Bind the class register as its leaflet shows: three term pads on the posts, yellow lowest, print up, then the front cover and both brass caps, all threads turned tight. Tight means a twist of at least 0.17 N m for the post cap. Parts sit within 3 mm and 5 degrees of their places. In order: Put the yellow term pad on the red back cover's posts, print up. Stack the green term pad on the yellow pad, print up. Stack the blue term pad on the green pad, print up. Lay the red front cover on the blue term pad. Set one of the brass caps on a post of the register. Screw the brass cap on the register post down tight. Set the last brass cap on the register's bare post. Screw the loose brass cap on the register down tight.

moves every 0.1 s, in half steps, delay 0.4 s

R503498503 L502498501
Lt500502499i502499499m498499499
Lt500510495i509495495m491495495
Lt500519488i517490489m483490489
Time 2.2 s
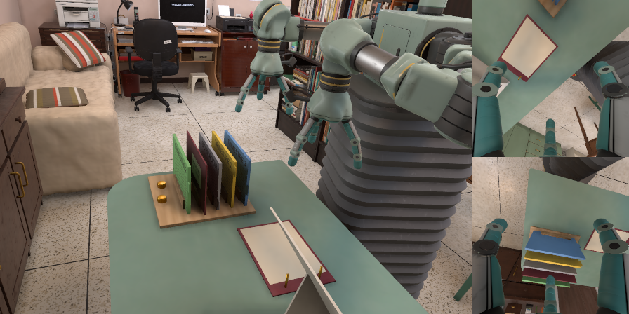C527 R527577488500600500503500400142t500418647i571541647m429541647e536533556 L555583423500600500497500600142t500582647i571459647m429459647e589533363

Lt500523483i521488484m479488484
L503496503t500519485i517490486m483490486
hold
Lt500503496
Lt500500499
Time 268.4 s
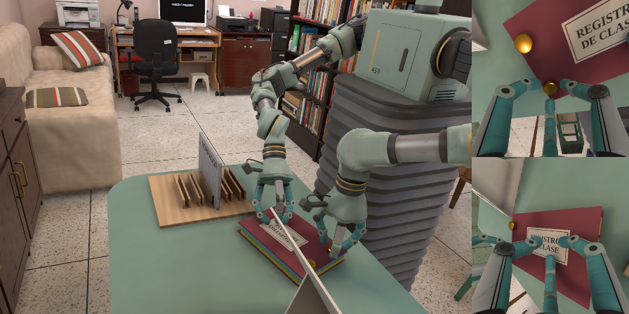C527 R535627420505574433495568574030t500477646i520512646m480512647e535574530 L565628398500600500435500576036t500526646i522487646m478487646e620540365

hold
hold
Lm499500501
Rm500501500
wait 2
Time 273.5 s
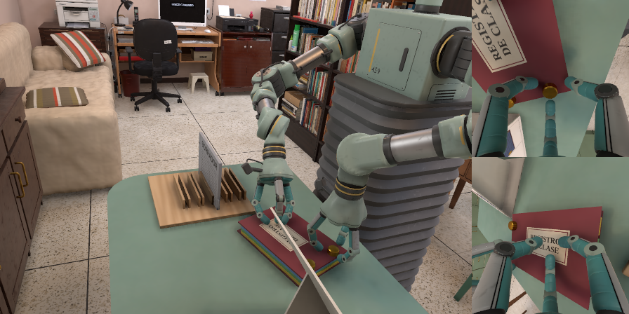C527 R535627421504574433495568574030t500477646i520512646m480511647e535573530 L565630399500600500564499577033t500531645i520489643m482490642e616533366

R502470506 L504444505i506496502m493496502
R504454507 L508434506t500501500i501500500m500500499
R509440516 L516426512i498501499
R517430528 L527420519
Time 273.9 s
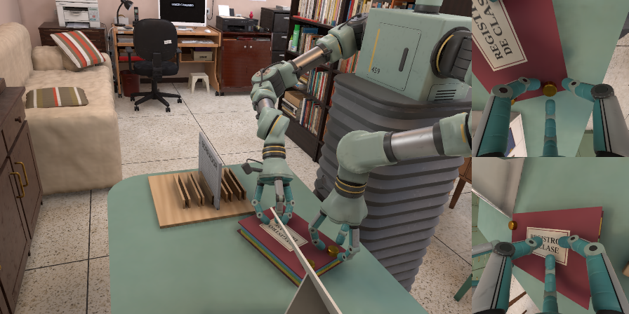C527 R535627420504574433495568574030t500477646i520512646m480512647e535573530 L565627398500600500564500577050t500532647i529483647m471483647e616532366

R525422542 L540418530
R532416557 L553416538
R537418566 L561418542
R537424566 L560426540
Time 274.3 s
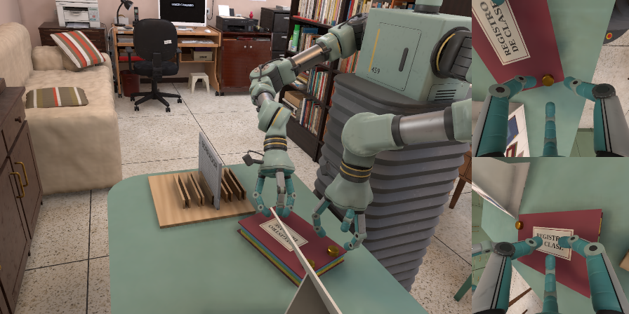C527 R536620422504574433495568574030t500477646i520512646m480512647e532569532 L567616399500600500564500577051t500533647i529483647m471483646e620526365

R533438555 L550438535
R525452541 L537456526
R516470526 L524472518
R509482516 L513484509
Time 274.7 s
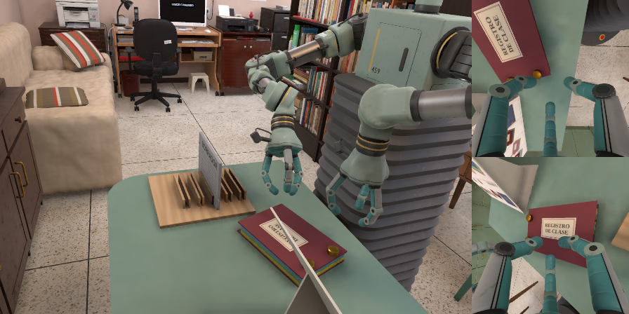C527 R540607431504574432495568573030t500477646i520512646m480512647e528564540 L575604405500600500564500577051t500533647i529483647m471483646e627521363

hold
L503494503
hold
hold
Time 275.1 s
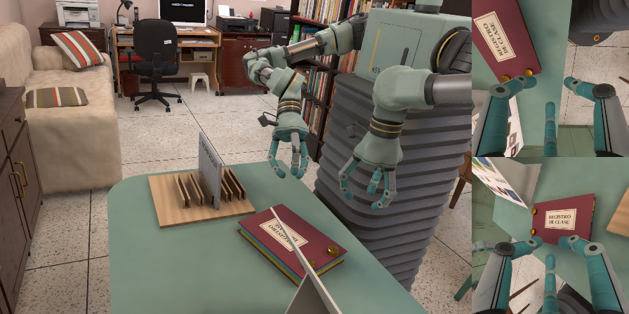C527 R543602436504574432495568573030t500477646i520512646m480512647e526561544 L580599408500600500564500577051t500533647i529483647m471483646e630519363

hold
hold
hold
hold
